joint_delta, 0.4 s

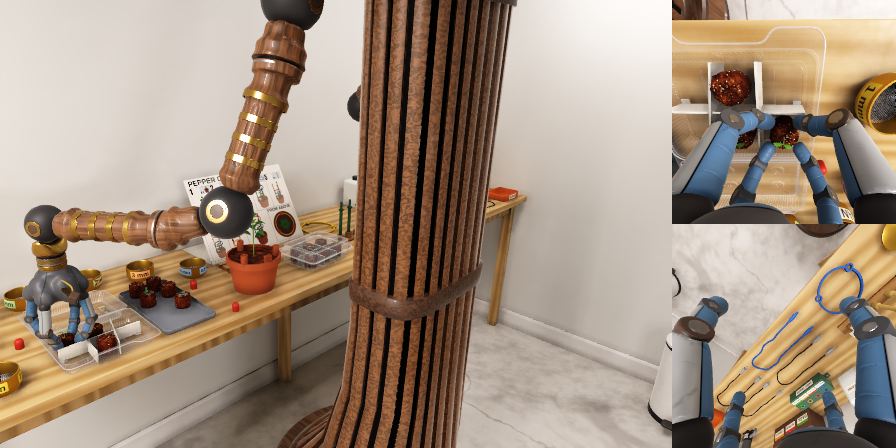R joints 17 52 89 99 -52 -97 -109, 280 -777 257, 1 0 -100, 100 -7 1, 195, tips 0 -110 179, 109 0 179, 0 109 179, -109 0 179. L joints -78 -21 110 80 20 -88 -79, 424 655 43, 1 0 -100, -70 72 0, 44, tips 0 31 179, 32 0 179, 0 -32 180, -33 0 179. Torso joints 596. Base. Camera -740 989 702, 64 -70 -33, -73 -68 3

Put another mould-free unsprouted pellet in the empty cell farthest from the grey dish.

Rm500500500 L510500494529500475505502t500502500i502500500m500499499r499499500 B500500500
